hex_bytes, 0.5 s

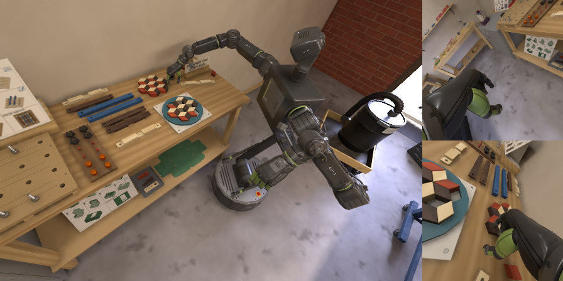R -142 820 1098, 0 100 0, -89 0 -46, 29, tips 15 16 124, 15 77 125, 6 44 74, -10 40 66, -21 39 60. L 256 607 306, -1 100 0, 89 1 45, 29, tips 14 -16 124, 15 -77 125, 6 -44 74, -10 -41 66, -21 -39 59. Base. Camera 889, 11 79 61, 99 -14 0

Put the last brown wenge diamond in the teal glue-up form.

2996827FA8057FCA18B308008008008008008008008008008008008008008008008048007FF800800800B25800800800800800800800800800800800800800800800800800800
